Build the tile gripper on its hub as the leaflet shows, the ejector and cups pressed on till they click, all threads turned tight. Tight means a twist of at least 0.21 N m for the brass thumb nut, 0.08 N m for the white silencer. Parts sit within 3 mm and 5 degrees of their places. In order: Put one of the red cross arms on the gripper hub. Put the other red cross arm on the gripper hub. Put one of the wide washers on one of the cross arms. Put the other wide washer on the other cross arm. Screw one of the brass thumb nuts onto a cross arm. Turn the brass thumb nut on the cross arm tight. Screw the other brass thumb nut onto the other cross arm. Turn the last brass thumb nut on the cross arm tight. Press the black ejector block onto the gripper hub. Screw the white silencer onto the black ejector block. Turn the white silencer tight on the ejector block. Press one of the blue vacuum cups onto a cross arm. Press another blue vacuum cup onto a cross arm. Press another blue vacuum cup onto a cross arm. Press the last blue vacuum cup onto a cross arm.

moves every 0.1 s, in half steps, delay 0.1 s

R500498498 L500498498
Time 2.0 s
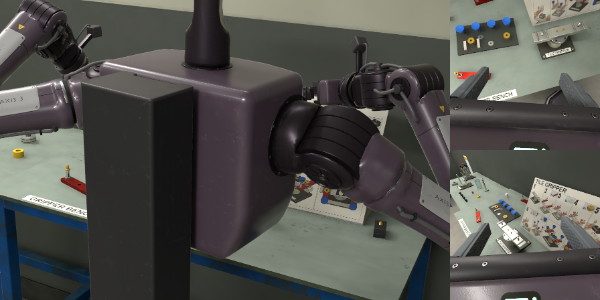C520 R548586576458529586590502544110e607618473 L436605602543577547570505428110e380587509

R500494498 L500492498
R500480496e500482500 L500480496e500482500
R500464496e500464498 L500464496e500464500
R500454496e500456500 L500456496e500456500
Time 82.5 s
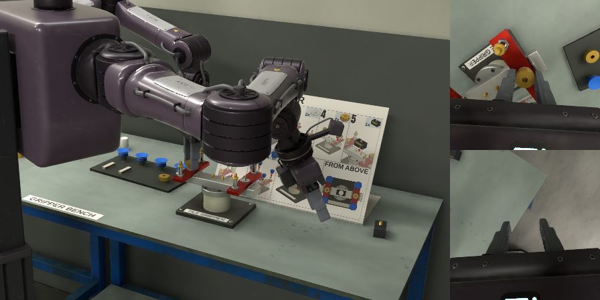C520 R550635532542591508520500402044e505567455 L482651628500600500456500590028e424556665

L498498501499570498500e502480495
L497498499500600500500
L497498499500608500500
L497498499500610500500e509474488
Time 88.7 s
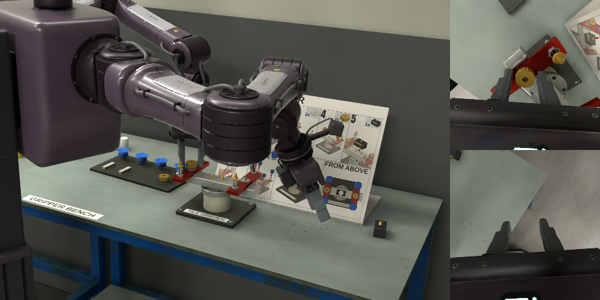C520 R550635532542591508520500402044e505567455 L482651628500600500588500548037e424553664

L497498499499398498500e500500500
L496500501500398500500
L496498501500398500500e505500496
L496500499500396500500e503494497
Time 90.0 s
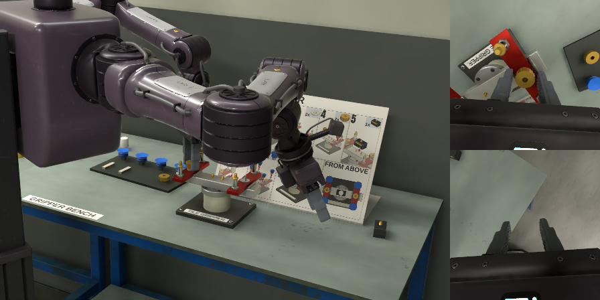C520 R550635532542591508520500402044e505567455 L482651628500600500455500589037e424556665

hold
hold
hold
L497500499500524500500
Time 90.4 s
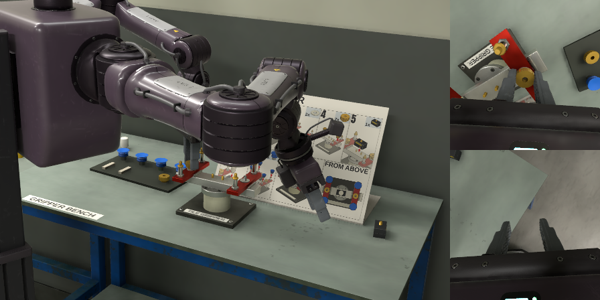C520 R550635532542591508520500402044e505567455 L482651628500600500455500589026e424556665

L497500499500568500500
L497500499500598500500e504478494
L497500499500606500500
L497500499500608500500e506474492
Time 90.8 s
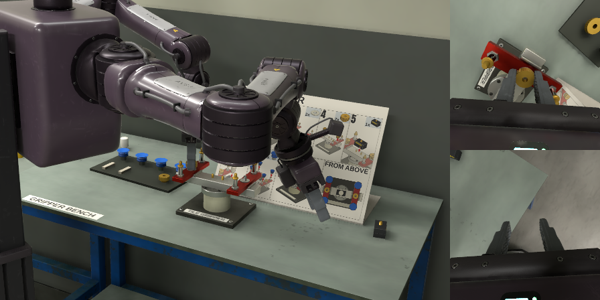C520 R550635532542591508520500402044e505567455 L482651628500600500517500598026e424553664

L497500499500608500500
L497500499500608500500
L497500499500608500500e508472487
L497500499500608500500
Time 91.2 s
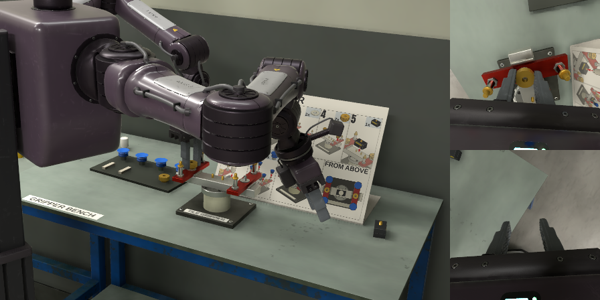C520 R550635532542591508520500402044e505567455 L482651628500600500584500554026e425547662

L497500499500608500500
L496500499500606500500
L496500499500606500500e510472481
L496500499500608500500
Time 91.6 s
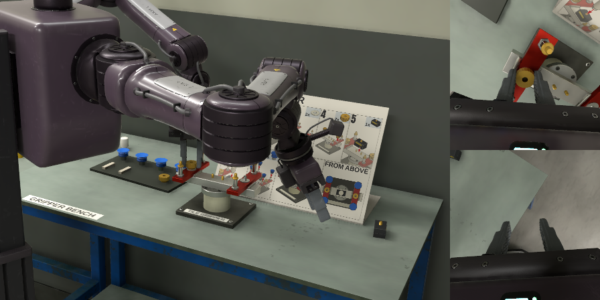C520 R550635532542591508519500402044e505567455 L482651628500600500597500477026e427541659

L496500499500610500500
L496500499500610500500e506492492
L496500501500612500500
L498500501500612500500e505498496
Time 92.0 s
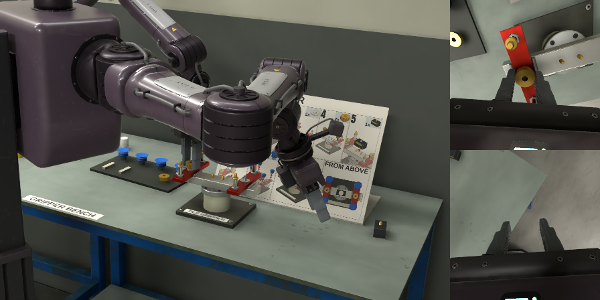C520 R550635532542591508519500402044e506567456 L482651628500600500550500414029e427537656

L498498501500612500500
L498498501499610498500e502502499
L497498499499610498500e499508504
L497498499500586500500e500512506
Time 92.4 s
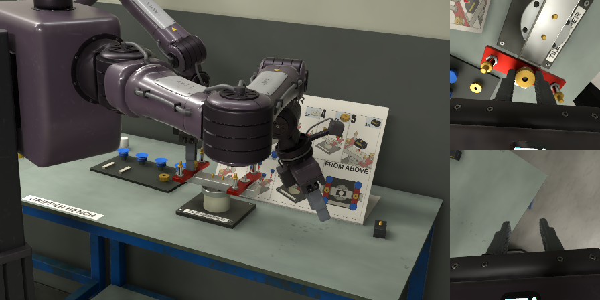C520 R550635532542591508520500402044e505567455 L482651628500600500471500404028e427537656

L497498499500542500500
hold
hold
L497498499500534500500
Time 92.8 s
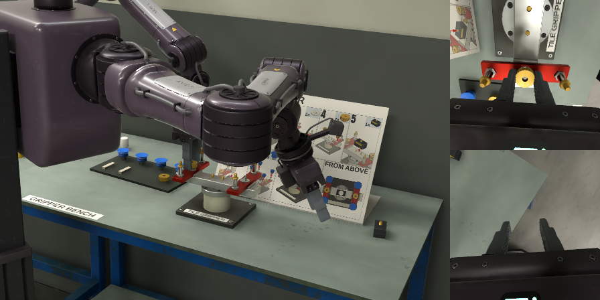C520 R550635532542591508520500402044e505567455 L482651628500600500453500412026e427538657

L497498499500564500500e504494494
L497498499500550500500
L496500499500520500500
hold
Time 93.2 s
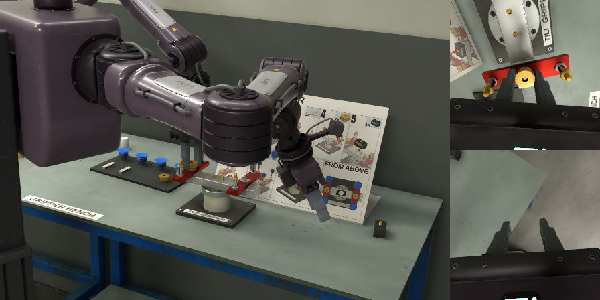C520 R550635532542591508520500402044e505567455 L482651628500600500429500429028e428537656

hold
L496500499500502500511
hold
hold
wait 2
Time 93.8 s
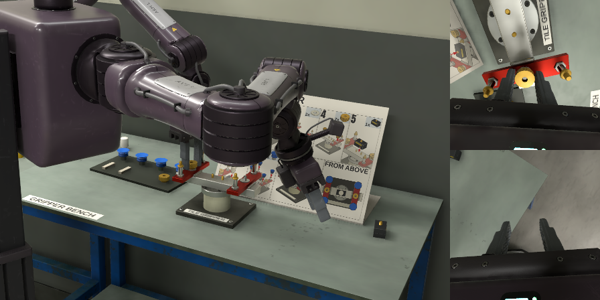C520 R550635532542591508520500402044e505567455 L482651628500600500429500430039e428537656

L498498501
L498490501
L498476501
L495460504499494498503
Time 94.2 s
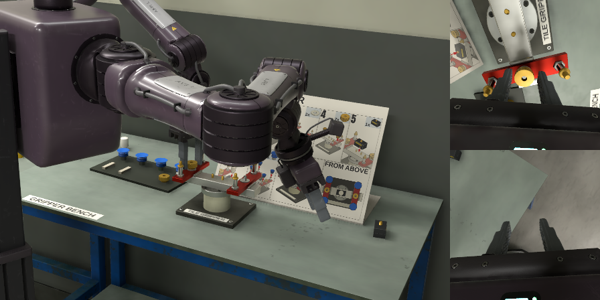C520 R550635532542591508520500402044e505567455 L482649628500600500428500430039e427536656

L493448509499484498500
L482462521500474500500
L471490542500470500500
L461518558500468500500
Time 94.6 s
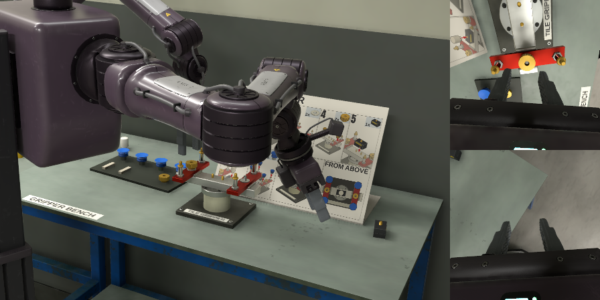C520 R550635532542591508520500402044e505567455 L479642633500600500441500419042e419533659

L456538567500468500500e455548546
L453548570500468500500e449570552
L452552573500468500500e449562542
L453550570500470500500e448556533
